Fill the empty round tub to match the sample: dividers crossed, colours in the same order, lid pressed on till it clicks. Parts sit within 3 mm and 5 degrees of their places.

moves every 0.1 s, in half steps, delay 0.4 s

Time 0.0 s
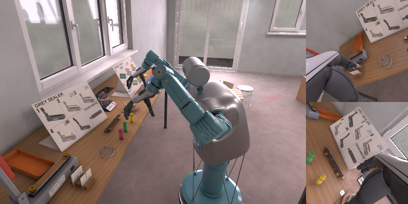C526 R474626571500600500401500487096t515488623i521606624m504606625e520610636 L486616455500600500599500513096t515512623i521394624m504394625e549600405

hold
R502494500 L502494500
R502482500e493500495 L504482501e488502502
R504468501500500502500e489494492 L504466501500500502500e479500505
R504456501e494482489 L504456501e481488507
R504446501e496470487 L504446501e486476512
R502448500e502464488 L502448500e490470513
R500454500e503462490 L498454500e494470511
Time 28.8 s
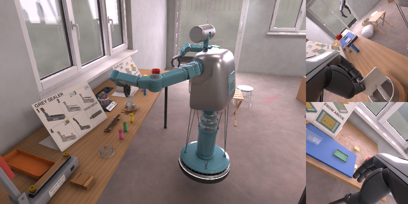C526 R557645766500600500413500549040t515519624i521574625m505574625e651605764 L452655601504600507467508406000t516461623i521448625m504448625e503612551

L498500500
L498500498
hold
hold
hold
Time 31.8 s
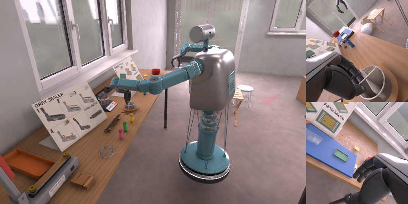C526 R557645766500600500413500549040t515519624i521574625m505574625e651605764 L451668601503600507467508406008t515466624i521442625m505443625e504617552

L500458502t500504500i500496500m499497500
L507440517500496500500t500509500i500491500m500491500
L516436539500490500500t500512500i500488500m500488500
L526460569498482500500e508484485
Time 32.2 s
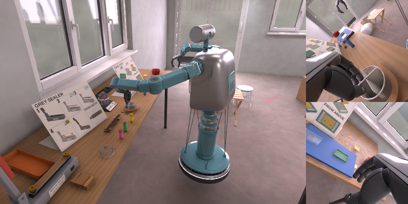C526 R557645766500600500413500549040t515519624i521574625m505574625e651605764 L451667601503600507467508406011t515466624i521441625m505440625e504616552

L536488593496476499500e505490491
L540502605496474499500
L542506610498472502500
L542506610498472502500
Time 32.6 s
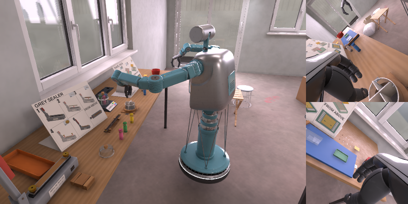C526 R557645766500600500413500549040t515519624i521574625m505574625e651605764 L454655609502600506474507404032t515477624i521429625m504429625e505613550

L542504608498472500500
L542504608500472500500
L540504607498472500500e474504551
L539504603498474500500e473502559
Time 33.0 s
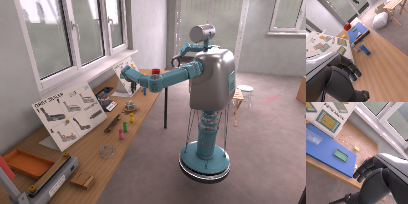C526 R557645766500600500413500549040t515519624i521574625m505574625e651605764 L463656632500600503494503400036t515479624i521428625m504428625e503613552

L536502595498476500500e476506561
L531502576500480500500e482504554
L520502552500486502500
L510502526
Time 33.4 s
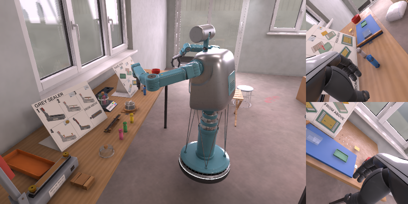C526 R557645766500600500413500549040t515519624i521574625m505574625e651605764 L472657654500600501514501401036t515479624i521428625m504428625e498614563

L503500509500498500500
hold
hold
L510510516t500497500m500502500
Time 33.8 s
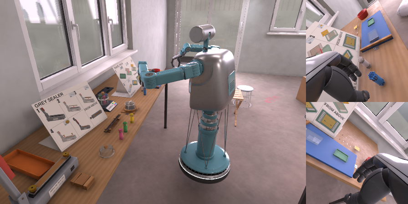C526 R557645766500600500413500549040t515519624i521574625m505574625e651606764 L477657666499600500524500403036t515479624i521428625m504428625e495615572

L519520531t500498500i500499500m500501500
L521532534t500494499i500502500m500501500
L516540525t500497500i500503500m500504500
L510540514t500497500
L503532505t500498501i500503501m500505500
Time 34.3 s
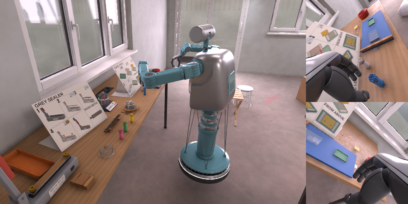C526 R557645766500600500413500549040t515519624i521574625m505574625e651605764 L478659668500600500524500403034t515477624i521428625m504428625e495616575

L500518500t500498500m500505500
L500506500t500497500i500504500m500505500
Lt499496500i500506500m500505500
Lt499501500m500500501
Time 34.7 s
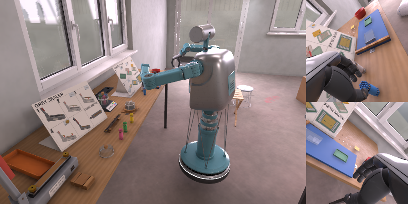C526 R557645766500600500413500549040t515519624i521574625m505574625e651605764 L481665673500600500524500403028t516474624i521430625m504432625e495619578

Li500505500m500499500
Li500506500
Li500506500
Li500506500
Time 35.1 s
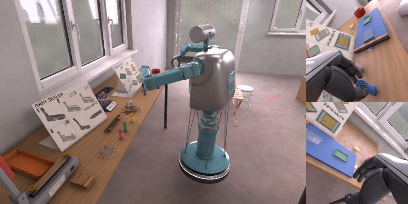C526 R557645766500600500413500549040t515519624i521574625m505574625e651605764 L481668673500600500524500403020t515472625i521436625m504437626e495620578

L500496500i500506500
L500478500i500506500
L500456500t500498500i499502499m500501500
L500430500t501493499i499504498m500503499
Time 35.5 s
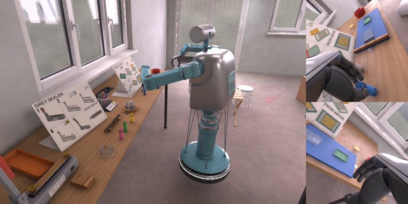C526 R557645766500600500413500549040t515519624i521574625m505574625e651605764 L481668673500600500524500403019t515473624i521442626m504436625e495621578

L499412496t500495500i500502500m500505500
L493408477t500495500m500505500
L487418455500504498500m500504500e503460466
L479448428500508498500t500496500m500505500e511470443
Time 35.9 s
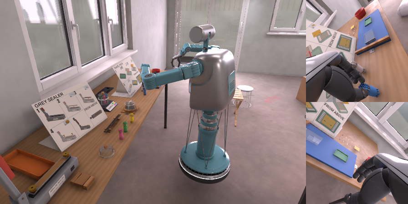C526 R557645766500600500413500549040t515519624i521574625m505574625e651605764 L481663673500600500524500403016t515473624i521447626m504436625e495619578

L472478409500510500500t500496500m500505500e522488422
L469496400500510500500t500496500m500505500e528496421
L469500398498510500500t500496501m500505500e532494424
L471504398498510498500t500496500m500504500e533494432
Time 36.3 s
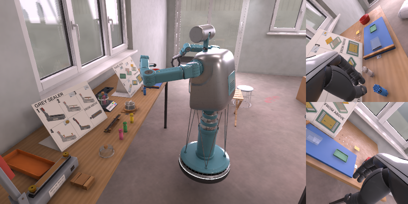C526 R557645766500600500413500549040t515519624i521574625m505574625e651605764 L479643666500600501522501403006t515466624i521449626m504442625e495609571

L469504398498510498500t500495500
L469502398500510500500t500496499i500502499m500501499
L469502398500510500500t500493498i499505498m500502499
L469502398498510500500t500495498i499504498
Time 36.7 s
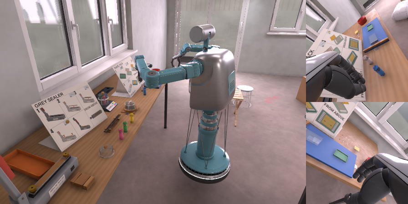C526 R557645766500600500413500549040t515519624i521574625m505574625e651606764 L473642645500600500515500401000t515462625i521449626m504448625e501609554

L471502398498510500500t500496499
L472502405500510500500t501497499i500503499
L473502413500508500500
L478502432498506500500
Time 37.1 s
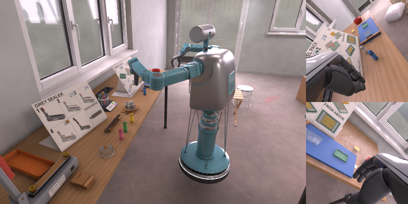C526 R557645766500600500413500549040t515519624i521574625m505574625e651605764 L466643623500600501508501400000t515459624i521449626m504450625e509607543

L487502451498506500500
L494502475
L497500491
hold
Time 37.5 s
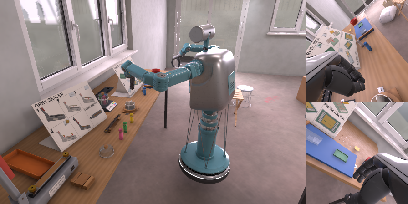C526 R557645766500600500413500549040t515519624i521574625m505574625e651605764 L460643604500600501501501400000t515459624i521449626m504451625e513606538

hold
L505504521500498500500
L511508544500496500500t500502500i500497500m500495501
L520514566500492500500t500512501i501487501m500487501
